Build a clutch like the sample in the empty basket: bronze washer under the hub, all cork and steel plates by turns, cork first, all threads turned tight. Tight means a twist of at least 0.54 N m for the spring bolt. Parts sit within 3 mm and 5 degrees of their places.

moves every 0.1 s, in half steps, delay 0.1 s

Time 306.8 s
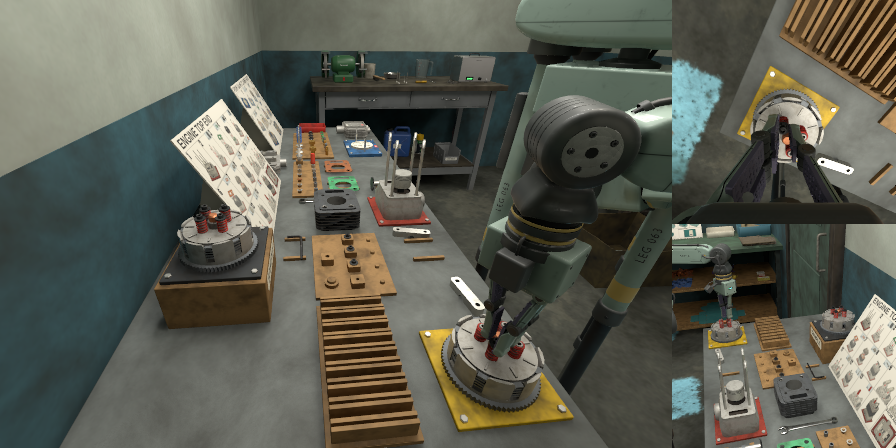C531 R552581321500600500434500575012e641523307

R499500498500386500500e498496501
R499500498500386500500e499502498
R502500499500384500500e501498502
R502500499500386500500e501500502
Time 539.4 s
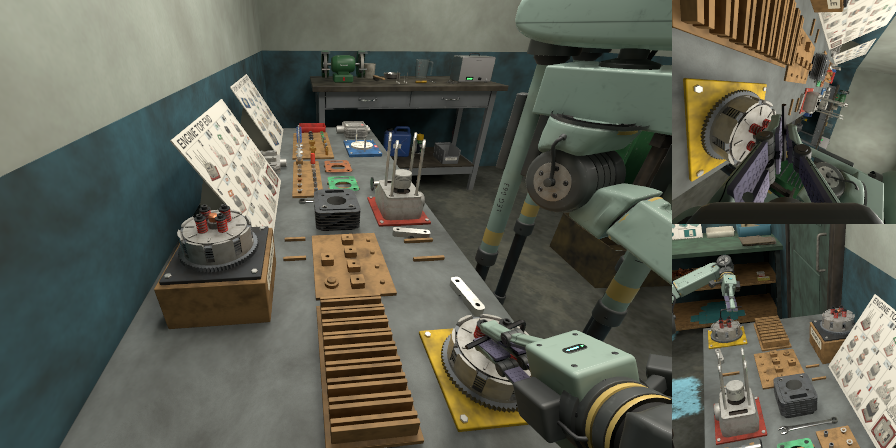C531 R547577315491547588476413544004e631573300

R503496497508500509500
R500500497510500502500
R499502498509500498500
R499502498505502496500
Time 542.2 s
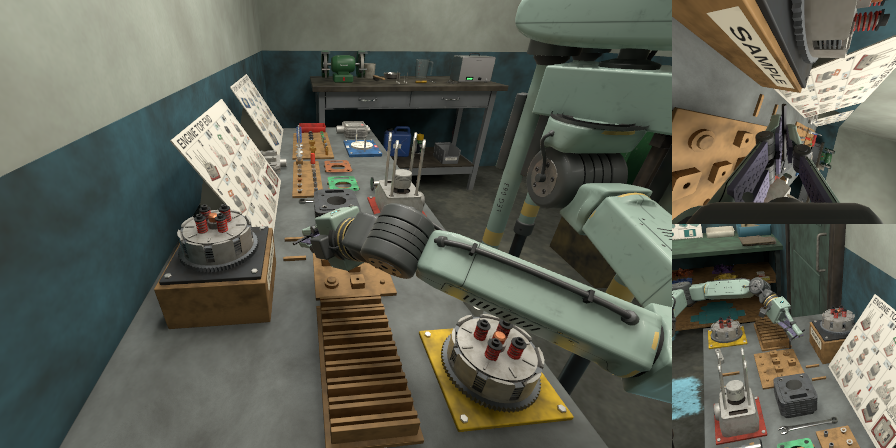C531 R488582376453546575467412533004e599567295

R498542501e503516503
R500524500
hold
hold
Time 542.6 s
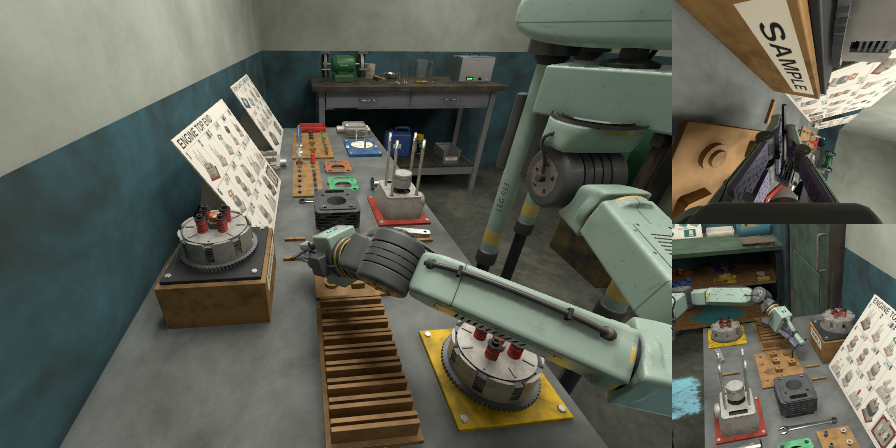C531 R487590377451545575467411532004e599571296

hold
R500502500
R503506500
R503510500500502500500
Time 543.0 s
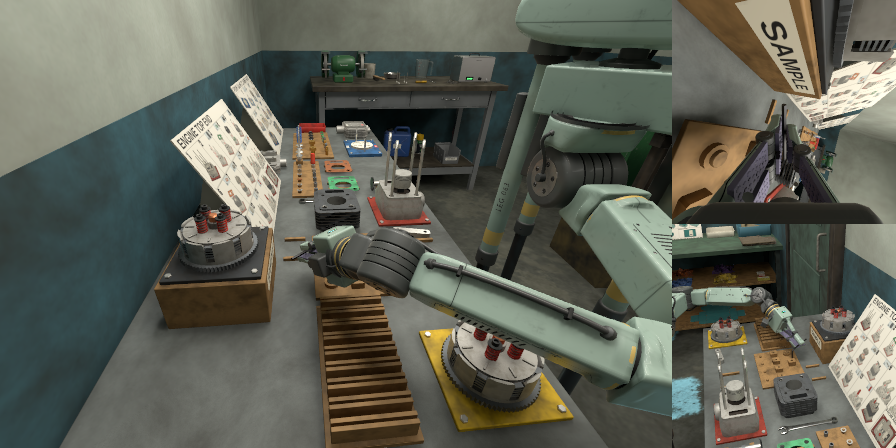C531 R487591377452546574466412533004e599571296

R501510502
R500510500
R500510500
R500512500
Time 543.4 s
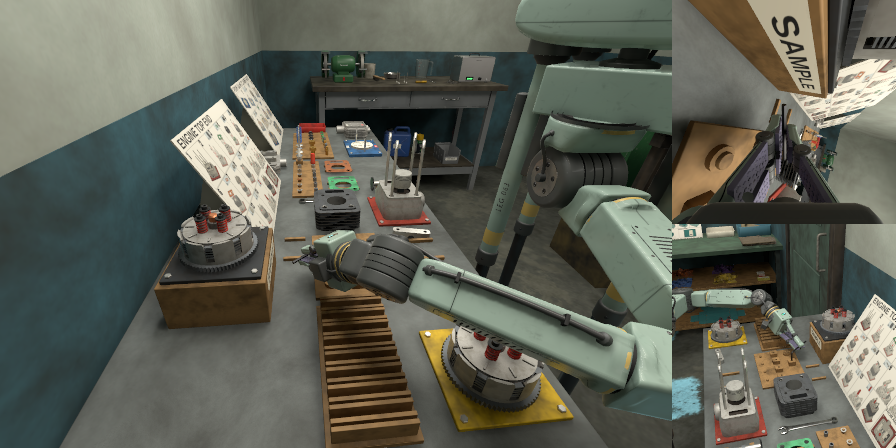C531 R487593377452546575467412533004e600572296

R500512500
R500512500
R500512500
R500510500
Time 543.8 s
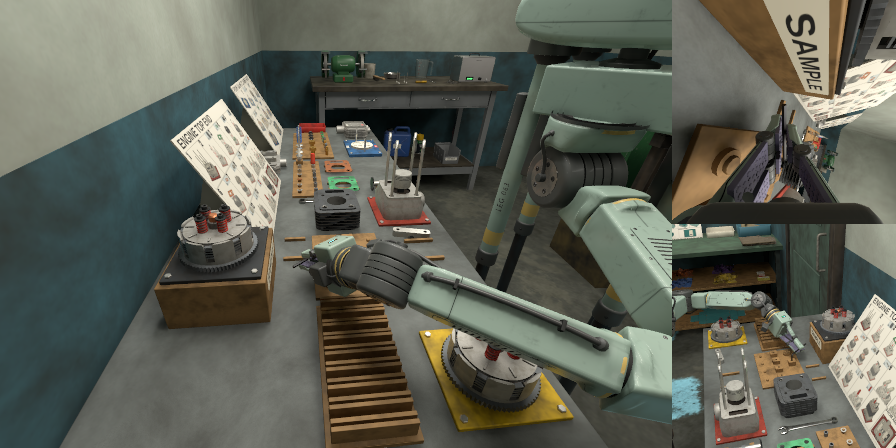C531 R487595377452546575467412533004e600574297

hold
hold
R500500500500500500516
hold
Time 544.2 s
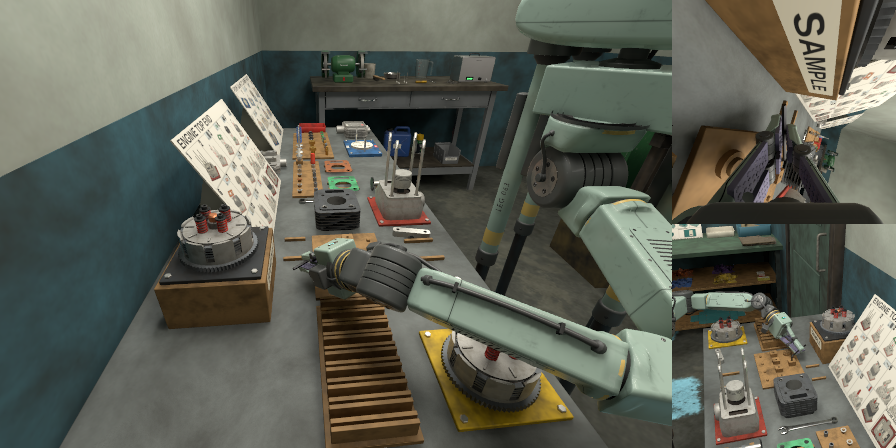C531 R487596377452546575467412533005e600575297

hold
hold
hold
R500500500490492498500
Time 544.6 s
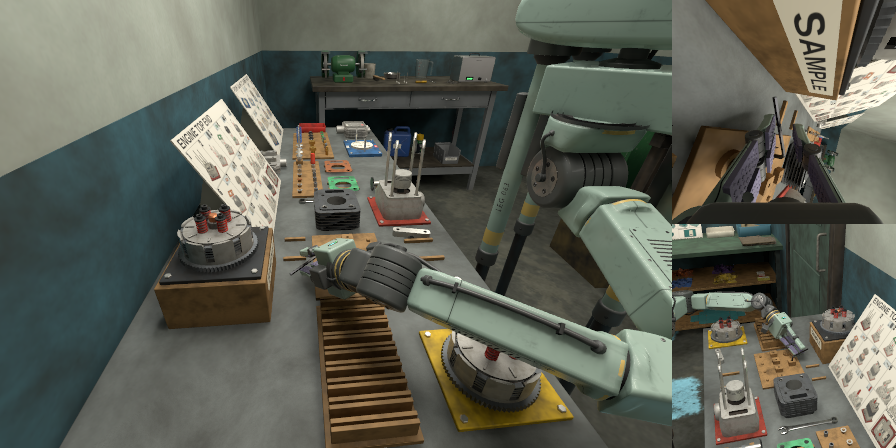C531 R487596377452546575467412533022e600575297

R501502502480484496500
R504502502476480494500e494374487
R505504503472478492500
R503504503473486487500
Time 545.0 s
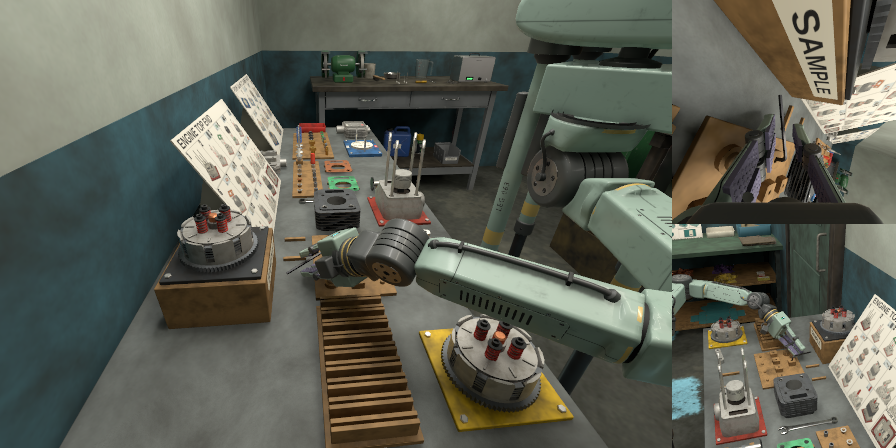C531 R487597377446558561459418540022e599559295

R501502504475494480500
R497502500474498475500
R498502501472500474500
R498500501474500475500
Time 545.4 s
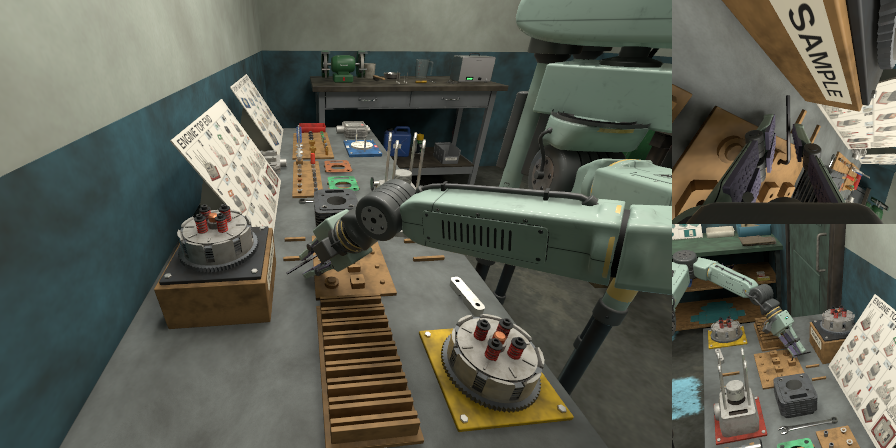C531 R487598378454576545446435554022e590534298

R498500501475500474500
R498500501475500474500e438472532
R498502501474500475500e438490529
R498502501472500474500e434498530
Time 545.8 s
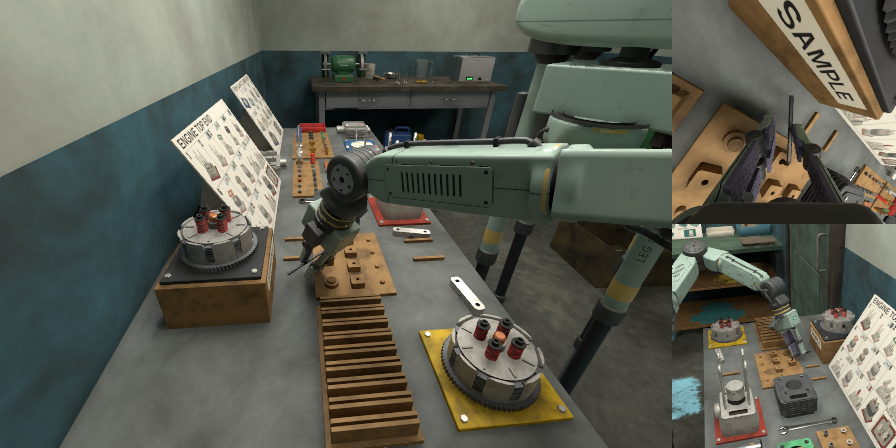C531 R487598378470591529435458564022e577524304

R500500503475500474500e432502532
R498500504475500474500e432506535
R497500503474500475500e432510537
R498500501476500478500e441512535
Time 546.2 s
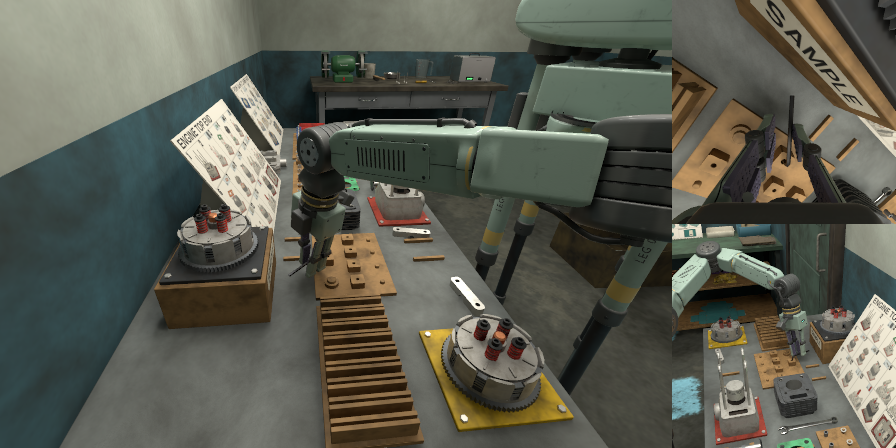C531 R487597379489599511430484569022e563524311

R498500501482500482500
R500500500488500489500
hold
R500500500
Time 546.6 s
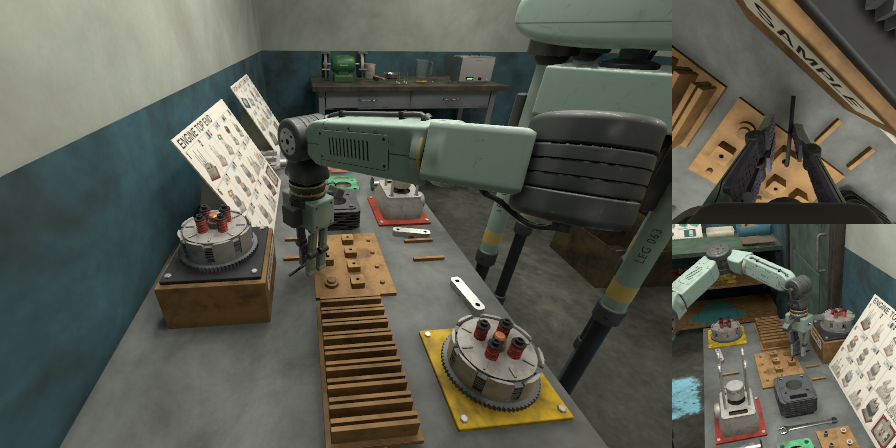C531 R487597379500600500429500570022e553525317

hold
hold
hold
hold
R500500500500500500478
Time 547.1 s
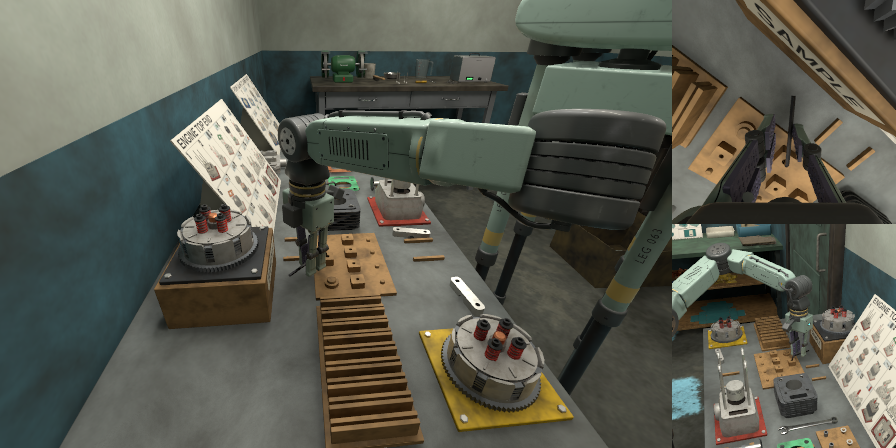C531 R487597379500600500429500570022e552525318

hold
hold
hold
hold
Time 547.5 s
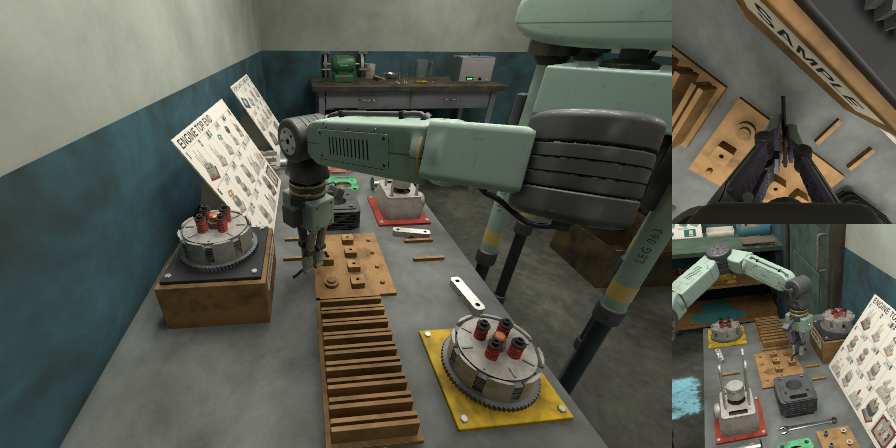C531 R487597379500600500429500570005e552525318

hold
R497500503500508500500
R491500511502532499500
R486500520502554499500
